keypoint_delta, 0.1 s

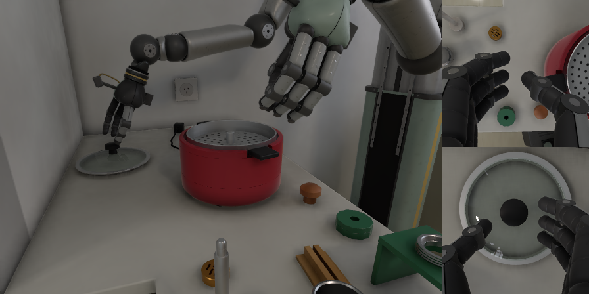R -282 223 739, -38 91 -19, -46 0 89, 54, tips 0 -37 145, 23 34 147, 0 35 147, -23 34 147. L 77 75 393, -43 90 -10, -22 0 97, 13, tips 0 16 145, 23 -15 146, 0 -15 147, -23 -15 147. Base. Camera 300, -1 34 94, 100 2 0

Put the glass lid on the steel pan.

R493516496491500517510500481t500512500i500488500m500488500r500488500 L500500500499500504501500495t500500500i500500500m500500500r500500500
